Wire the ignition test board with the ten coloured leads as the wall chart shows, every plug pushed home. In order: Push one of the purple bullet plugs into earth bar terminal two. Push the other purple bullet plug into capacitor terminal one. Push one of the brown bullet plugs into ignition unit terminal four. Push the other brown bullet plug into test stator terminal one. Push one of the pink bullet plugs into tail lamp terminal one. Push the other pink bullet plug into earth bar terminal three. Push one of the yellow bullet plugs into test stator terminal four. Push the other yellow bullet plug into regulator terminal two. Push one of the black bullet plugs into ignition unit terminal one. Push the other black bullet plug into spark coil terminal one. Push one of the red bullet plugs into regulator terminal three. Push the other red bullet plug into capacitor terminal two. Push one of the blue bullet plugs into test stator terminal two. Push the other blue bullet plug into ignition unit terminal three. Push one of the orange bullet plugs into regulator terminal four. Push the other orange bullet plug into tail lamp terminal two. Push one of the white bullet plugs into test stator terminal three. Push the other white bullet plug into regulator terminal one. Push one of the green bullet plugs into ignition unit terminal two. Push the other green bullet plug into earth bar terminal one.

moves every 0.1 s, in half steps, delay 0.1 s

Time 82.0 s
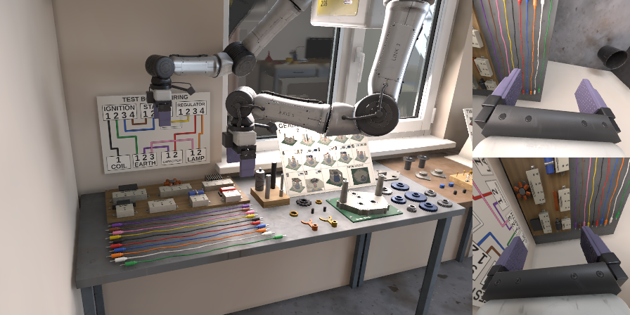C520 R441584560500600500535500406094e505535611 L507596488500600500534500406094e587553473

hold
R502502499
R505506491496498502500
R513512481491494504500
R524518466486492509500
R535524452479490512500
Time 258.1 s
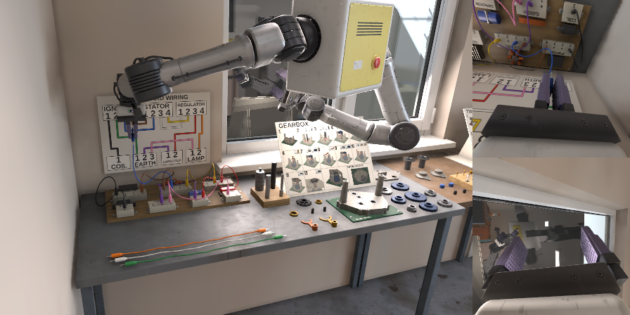C520 R540554613425452546510424436094e652594572 L413600566501600500405501470009e447538493

L493580503543494515500
L496604478543498515500
L497620461541500516500
L500624458538500515500
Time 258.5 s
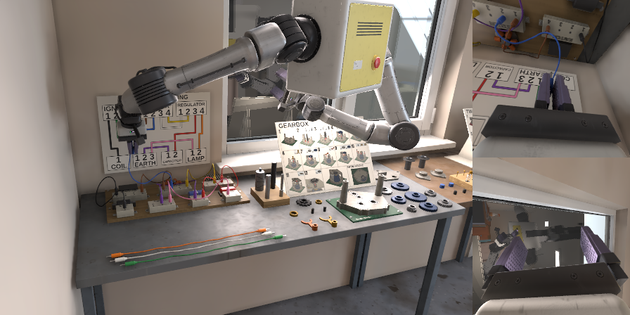C520 R540554613425452546510424436094e652594572 L412617567490595529406501466009e451544486

L501616464533500513500e527538478
L501600475527500509500
L501576484517500507500
L501556488509500505500
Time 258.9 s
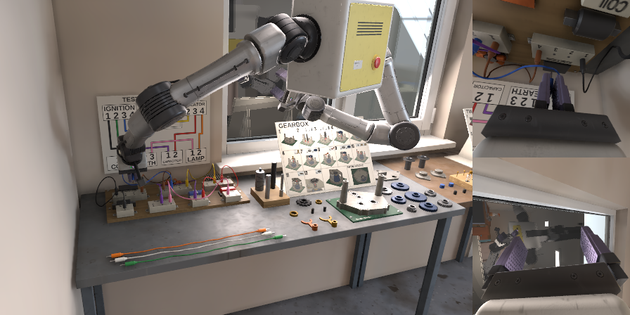C520 R540554613425452546510424436094e652594572 L412640561483585549406501466009e457553482

L499532494504500503500
hold
hold
hold
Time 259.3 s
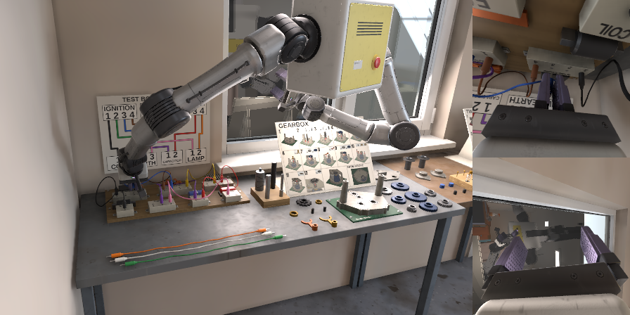C520 R540554613425452546510424436094e652594572 L412645560482583552406500466009e459557483

hold
L502504499
L504508498
L504510498
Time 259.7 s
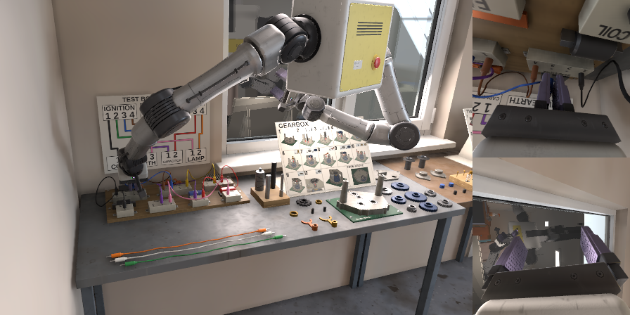C520 R540554613425452546510424436094e652594572 L412646560482584552406500466009e459557483

L502510499
L500510500
L500508500
L502506499
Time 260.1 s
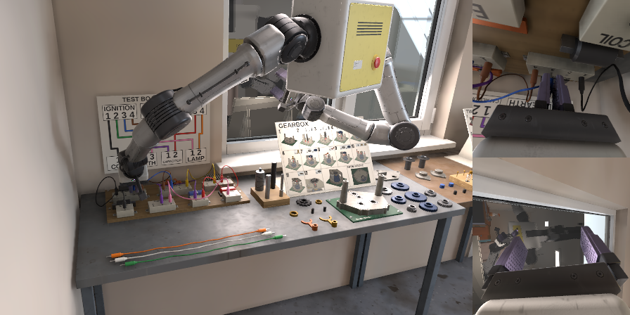C520 R540554613425452546510424436094e652594572 L412647560481583552406500466009e459559484

hold
hold
L502508499
L504514498
L504518500
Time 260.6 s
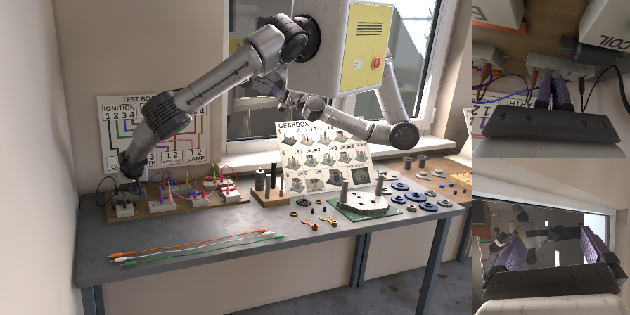C520 R540554613425452546510424436094e652594572 L412648560481583552406500466009e459559484

L506518499
L506520499
L506522499
hold
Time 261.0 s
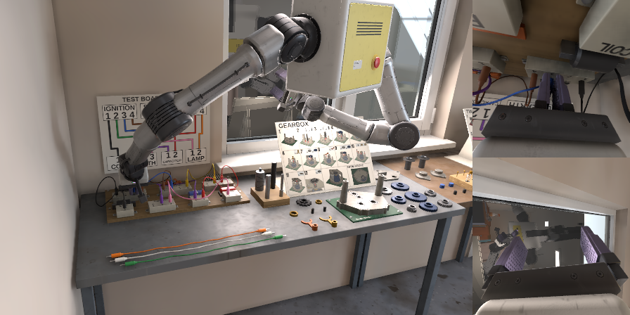C520 R540554613425452546510424436094e652594572 L412649560481583553406500466009e460560485

hold
L504506498
L502500499497500499510
L502500499497500499508
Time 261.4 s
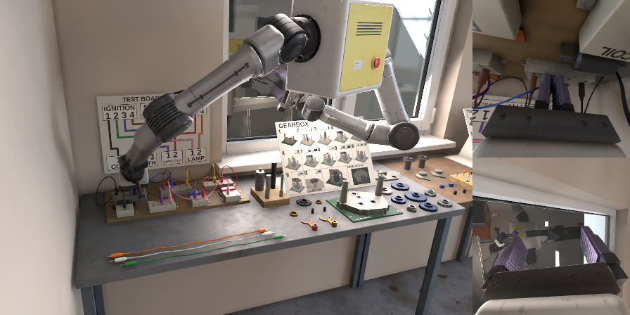C520 R540554613425452546510424436094e652594572 L412650560481583552406500466009e460561485

hold
hold
hold
L500498500
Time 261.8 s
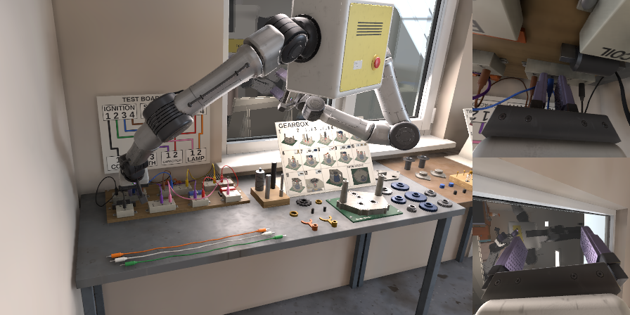C520 R540554613425452546510424436094e652594572 L412650559481584552406500466017e460561485

hold
hold
hold
L502482495
L504460489497504499500
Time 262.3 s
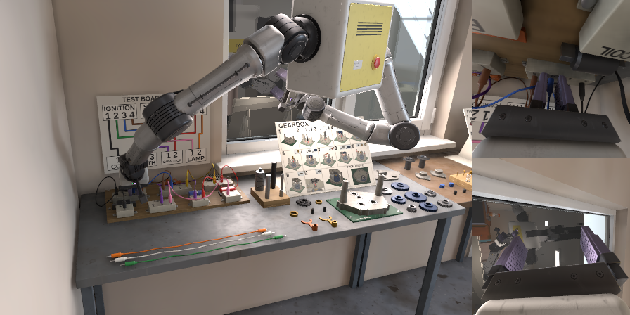C520 R540554613425452546510424436094e652594572 L412650559481584552406500466017e460560485

L507436477489512496500
L510422471481518493500
L516420459474526492500
L520430448468534493500
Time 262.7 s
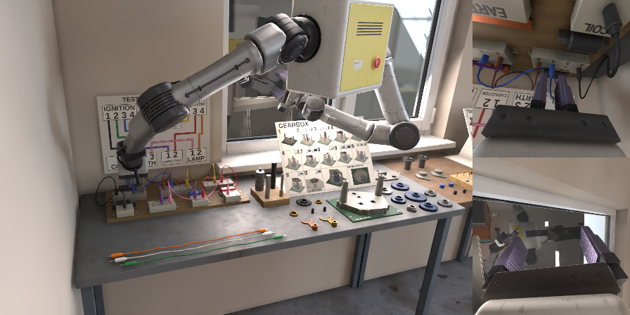C520 R540554613425452546510424436094e652594572 L414638555487588547404500473017e457551478

L524450435464538495500
L525470428461538497500
L526488424460540499500
L526498421461540501500
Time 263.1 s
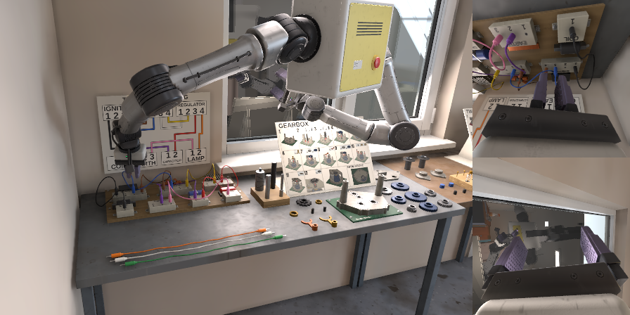C520 R540554613425452546510424436094e652594572 L418627543499597525400499498017e456540472

L526500419462540505500
L525500417461538507500
L521500419460538510500
L520500422462538514500
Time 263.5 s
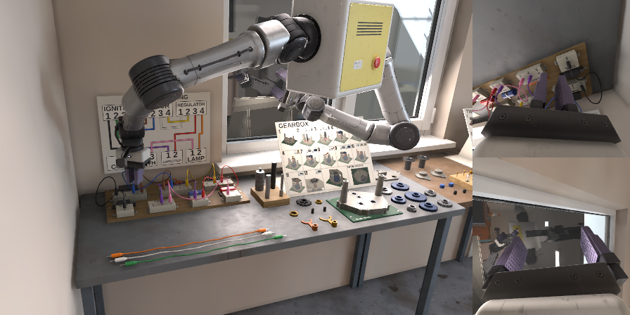C520 R540554613425452546510424436094e652594572 L424626526499600497404499527017e457535467

L521502423466538516500
L518506423467538518500
L518516427466538521500
L515524433468538522500
